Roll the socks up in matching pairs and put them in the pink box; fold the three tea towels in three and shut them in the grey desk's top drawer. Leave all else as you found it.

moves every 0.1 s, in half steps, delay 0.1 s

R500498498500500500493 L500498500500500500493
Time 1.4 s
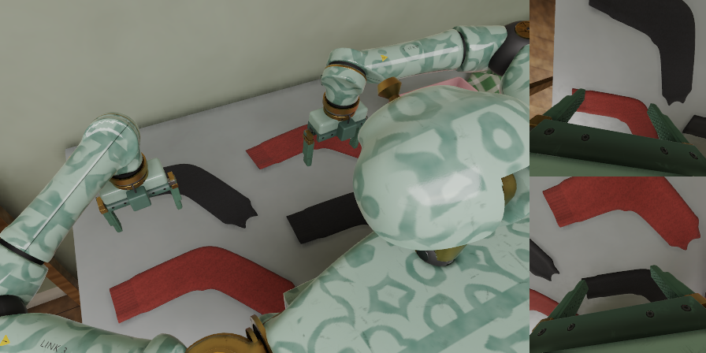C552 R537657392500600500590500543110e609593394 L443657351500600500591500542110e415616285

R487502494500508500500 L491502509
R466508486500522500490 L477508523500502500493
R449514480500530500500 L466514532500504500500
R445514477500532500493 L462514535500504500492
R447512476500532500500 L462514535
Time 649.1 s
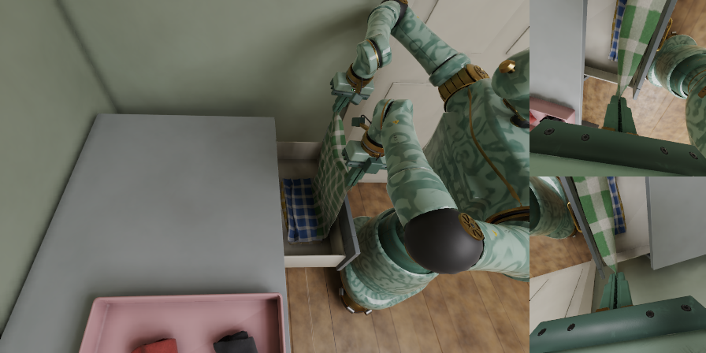C557 R564651414486598514401486498002e604602472 L566655348487598486599513502002e566590285

R462528500e488514495 L463528499e486536499
R459526499e481524490 L461526498
R453522497 L455524497
R450524499 L451524497
R448520500 L449520498499500503500
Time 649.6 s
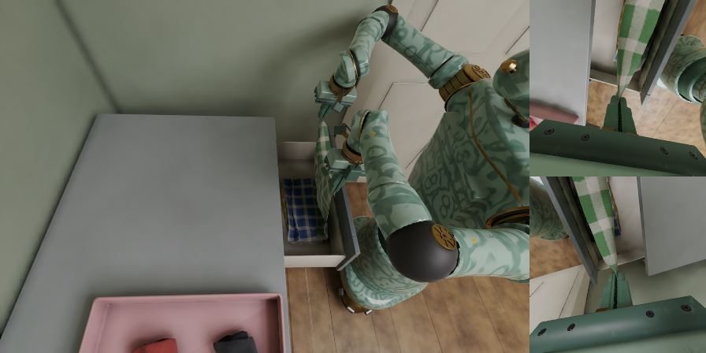C557 R554658414487598514401487498002e598609468 L556663348487598486599513502002e563599284

R452520498 L453520497
R452520498 L453520500
R449522498 L452522498
R452520498 L454520499
R470510500 L472510499
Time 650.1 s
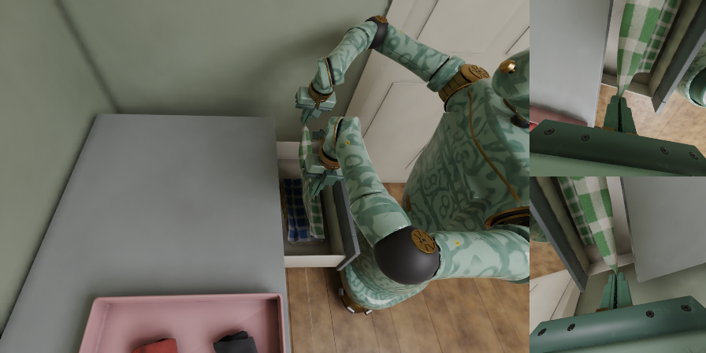C557 R540664413487598514401487498002e592614463 L542669348487598485599514502002e561606285

R491502500 L490502498
L502498499
hold
hold
hold
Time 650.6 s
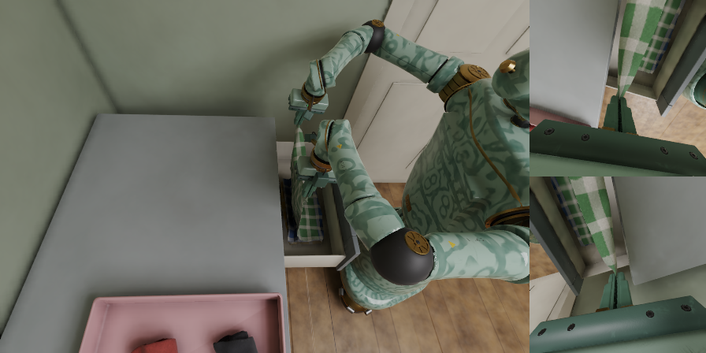C557 R536666413486598514401486498002e591616462 L539670347486598486599514502002e561608285

hold
hold
hold
hold
hold
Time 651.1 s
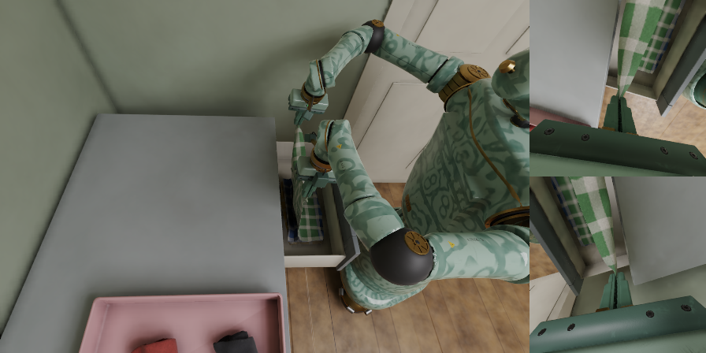C557 R536666413486598514401486498002e591616462 L539670347486598486599514502002e561608285

hold
hold
hold
hold
hold
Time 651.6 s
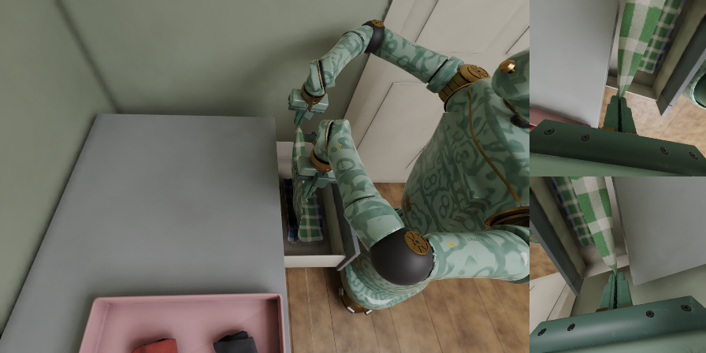C557 R536666413486598514401486498002e591616462 L539670347486598486599514502002e561608285

hold
hold
R484512499 L484512499
R466526500 L466526500
R456534498 L457534500
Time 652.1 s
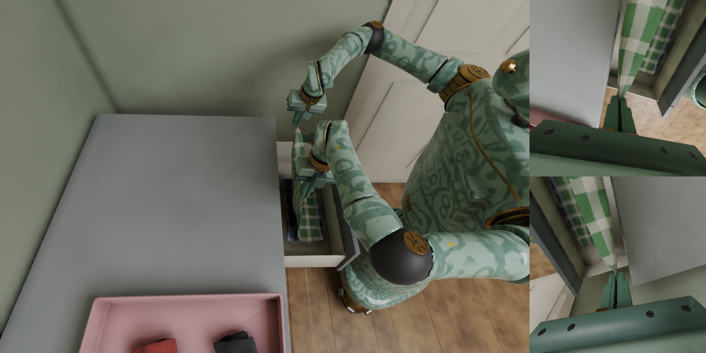C557 R534667413486598514401486498002e590616461 L537672347486598486599514502002e561609285

R456530498500498500500 L459532499500500500500
R459528499 L461530498
R463530499 L465530498
R488526499 L488526499
R521518500 L517520502
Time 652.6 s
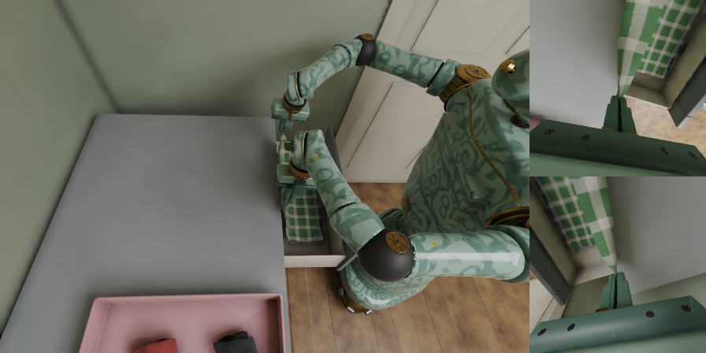C557 R524676413487598514401487498002e585623454 L526680347487598485599513502002e559617288

R539510502 L534512500
R541512501 L538512500
R546514501498500496500 L541512501501498497500
R550512501500500496500 L547510500502500495500
R555508501499500494500 L553508501499500494500
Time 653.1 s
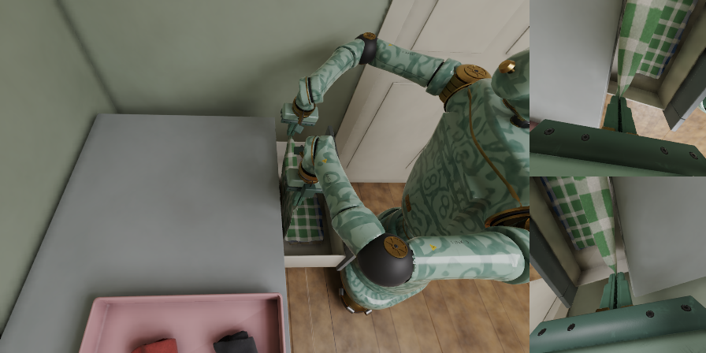C557 R533680413487598513401487498002e589625460 L535684347487598486599513503002e559618286

R555508501501500493500 L553510501499500494500
R550520501500500491500 L547518503501500493500
R544530502500500491500 L541528501502500490500
R541536501499500489500 L538534500501500488500
R541534501499500489500 L538536500502500490500
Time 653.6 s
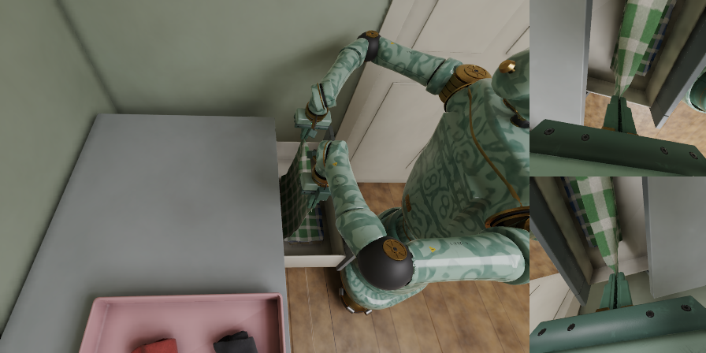C557 R546685414493599513400493498002e593626464 L547689348494599486600507502002e559619285

R541534501499500489500 L538536500502500490500
R540534499499500489500 L538536500502500490500
R540536499499500489500 L537534501502500490500
R538534500500500491500 L535532502502500490500
R525520500499500494500 L523518501
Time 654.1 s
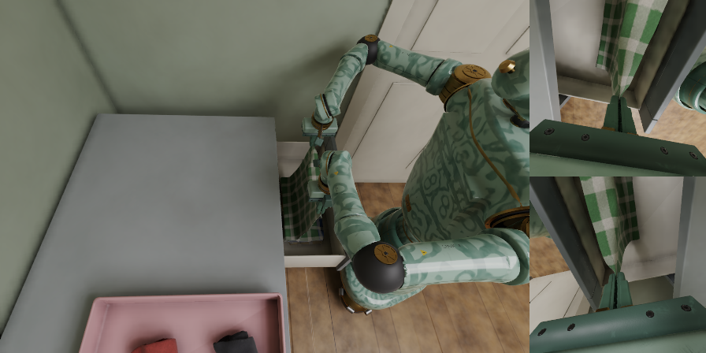C557 R556694414502599512400502498002e595630467 L556699348502599487600498503002e559626285

L511506499501500497500
hold
hold
hold
hold
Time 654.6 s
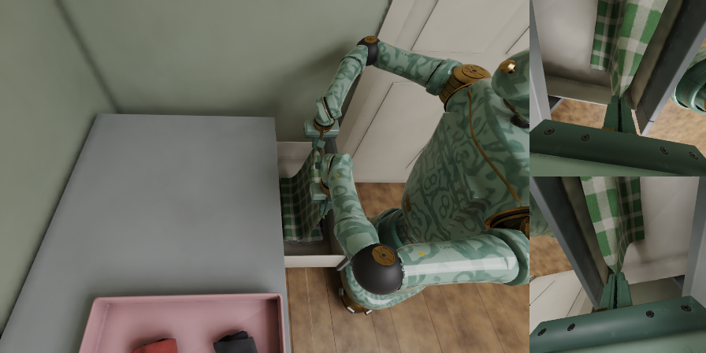C557 R558696414504599512400504498002e596631467 L558701348504599488600496503002e560628285

hold
hold
hold
hold
hold
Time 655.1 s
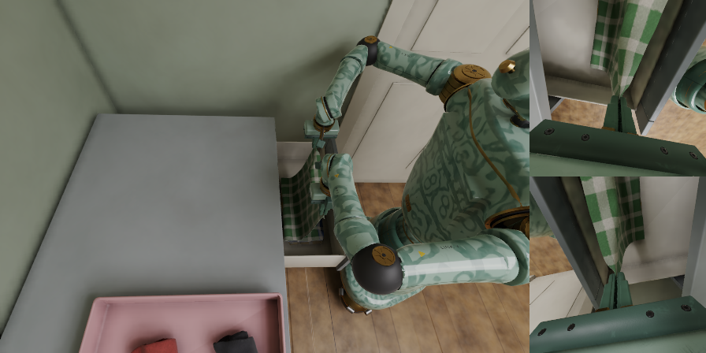C557 R558696414504599512400504498002e596631467 L558701348504599488600496503002e560628285

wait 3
R516520501501500493500 L516520501501500493500
R530542502500500487500 L530542502501500486500
R537552501499500485500 L538554500502500483500
R535550502499500485500 L537552501502500483500
R535548502500500482500 L537550501502500483500
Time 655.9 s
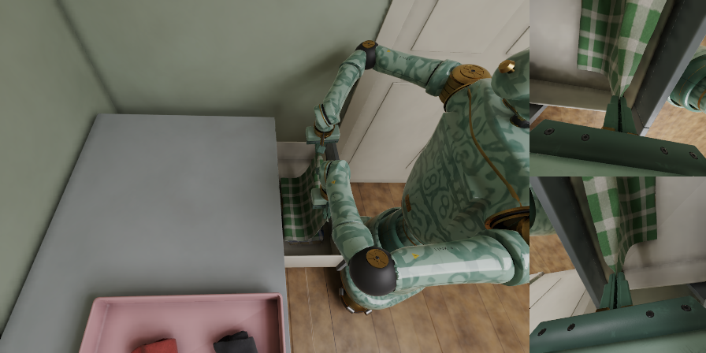C557 R564706414514598512401514498002e597636467 L565710348515598489599485502002e561636285

R537550501500500482500 L537550501502500483500
R537550501501500484500 L537550501502500483500
R532548501499500485500 L535548502501500486500
R516536501 L521538500500500491500
R497526499 L502526499501500497500
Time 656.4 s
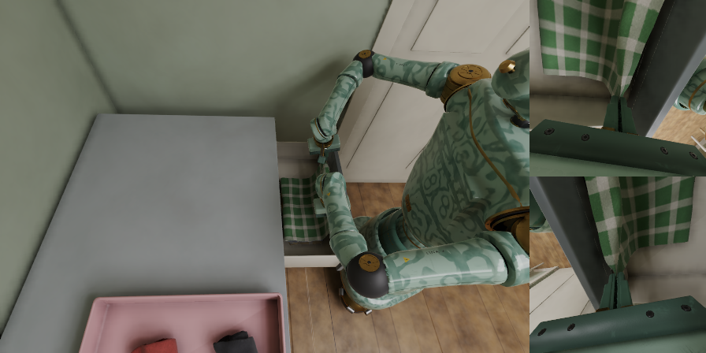C557 R572717414527596511404527497002e597642465 L573722348527596490596473502002e563645286

R481516499502500504500 L486516499500500504500
R472510499502500508500 L477510499499500507500
R469506501501500511500 L472506499498500510500
R468506499501500511500 L472506499498500510500
R470508498501500511500 L472506499498500510500
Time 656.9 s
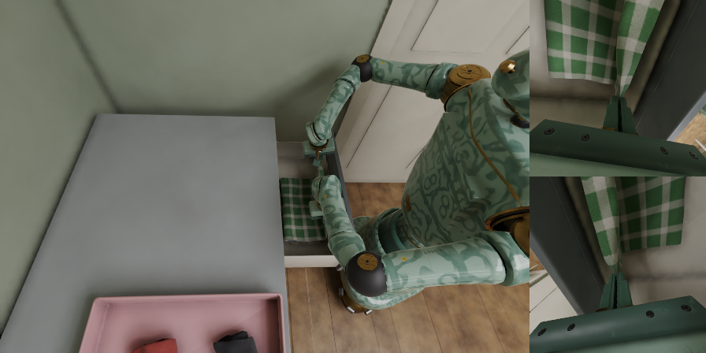C557 R566721414522597512403522498002e596645463 L568726348523597489597477502002e563647287

R470508498501498511500 L472508499498500510500
R473514501501498511500 L475512500498500513500
R475518500502500512500 L477518499498500513500
R475522500502500512500 L478520498498500513500
R474522498500500513500 L481520499499500514500e506516503
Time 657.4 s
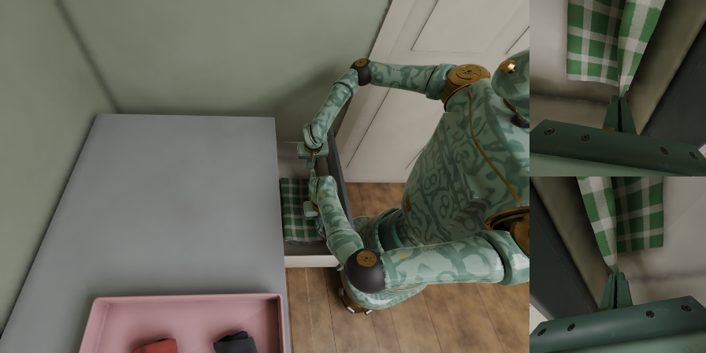C557 R558725414512598514401512497002e595648460 L561730348512598487599488503002e563648289

R474522498500500513500 L481520499499500514500
R475520500501500515500 L479520500499500514500
R475522500502500517500 L479520500499500514500
R475524500502500517500 L479518500499500516500
R474522498500500518500 L478518501498500517500
